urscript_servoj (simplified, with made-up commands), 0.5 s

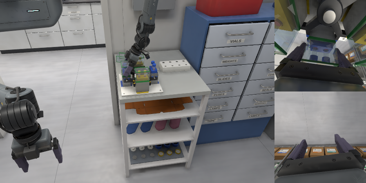R joints 20 -7 -42 82 37 -104 6, 463 14 132, 0 0 -100, 0 100 0, 94. L joints 18 103 -121 114 3 17 -19, -75 433 109, -8 -49 -87, 99 -17 0, 94. Torso joints 609. Base. Camera 904 200 679, -77 24 -59, 31 95 -1
right: servoj([0.3546, -0.1229, -0.7291, 1.4225, 0.6431, -1.8161, 0.0970])
right: rq_move(0)
left: servoj([0.3121, 1.7924, -2.1092, 1.9814, 0.0510, 0.3043, -0.3346])
left: rq_move(0)
set_torso([0.609])
set_base([0.000, 0.000, 0.0000])

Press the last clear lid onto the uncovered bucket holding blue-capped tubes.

right: servoj([0.3538, -0.1217, -0.7295, 1.4239, 0.6433, -1.8167, 0.0970])
left: servoj([0.2512, 2.0355, -2.0510, 2.1525, -0.0089, 0.3492, -0.3982])
